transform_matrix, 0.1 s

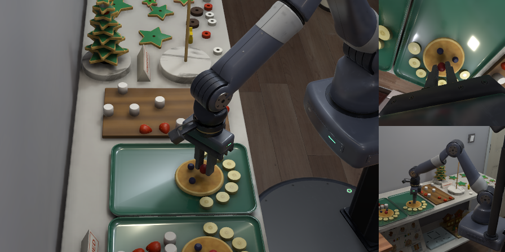R 547 125 46, -1 0 -100, 50 -87 0, 20. Base. Camera 987 1022 1081, -30 -68 -68, -93 36 5
matrix: 0.868 0.497 -0.005 0.547 0.497 -0.868 -0.002 0.125 -0.005 -0.001 -1.000 0.046; gripper: 0.020
base: 0.000 0.000 0.000

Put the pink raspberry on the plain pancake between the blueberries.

matrix: 0.868 0.497 -0.005 0.547 0.497 -0.868 -0.002 0.124 -0.005 -0.001 -1.000 0.036; gripper: 0.019
